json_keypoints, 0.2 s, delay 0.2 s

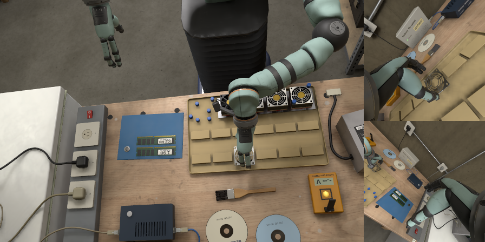R 447 -234 1245, 0 0 -100, 100 0 0, 81, tips 13 -10 103, 18 89 104, 3 90 105. L 629 54 928, 0 0 -100, -100 -4 -1, 65, tips 12 -1 104, 18 -78 105, 3 -78 105. Camera 932 75 1900, -38 -20 -90, -3 98 -20
{"right": {"points": [447.0, -233.8, 1364.8, 396.3, -233.7, 1244.9, 496.9, -233.7, 1244.6], "thumb": [12.6, -10.3, 103.3], "index": [17.8, 89.0, 104.3], "middle": [3.4, 89.6, 105.3]}, "left": {"points": [627.9, 53.7, 1048.5, 586.3, 52.6, 928.3, 670.7, 55.8, 928.7], "thumb": [12.5, -0.6, 104.2], "index": [17.9, -77.7, 105.2], "middle": [3.1, -77.6, 105.2]}}

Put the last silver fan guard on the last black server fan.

{"right": {"points": [446.5, -233.8, 1364.9, 396.0, -233.8, 1245.0, 496.6, -233.7, 1244.8]}, "left": {"points": [627.1, 53.2, 1044.0, 586.2, 51.9, 923.6, 670.6, 55.2, 924.5], "thumb": [12.5, -0.8, 104.2], "index": [17.9, -77.1, 105.1], "middle": [3.2, -77.9, 105.2]}}
